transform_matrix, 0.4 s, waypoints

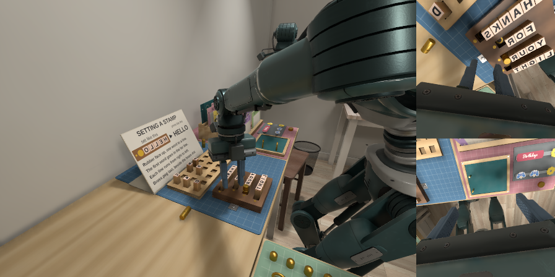R 331 -118 232, 0 0 -100, 0 -100 0, 110. L 390 291 71, -10 9 -99, -82 -57 3, 32. Base. Camera 281 717 387, 35 -84 -40, -92 -38 -1
right matrix: 1.000 0.000 0.003 0.331 0.000 -1.000 -0.001 -0.118 0.003 0.001 -1.000 0.232; gripper: 0.110
left matrix: 0.566 -0.818 -0.103 0.390 -0.813 -0.574 0.093 0.291 -0.135 0.031 -0.990 0.071; gripper: 0.032
base: 0.000 0.000 0.000

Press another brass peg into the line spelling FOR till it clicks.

right matrix: 1.000 0.000 0.003 0.331 0.000 -1.000 0.000 -0.118 0.003 0.000 -1.000 0.232
left matrix: 0.931 -0.255 -0.260 0.420 -0.253 -0.967 0.041 0.318 -0.262 0.028 -0.965 0.067
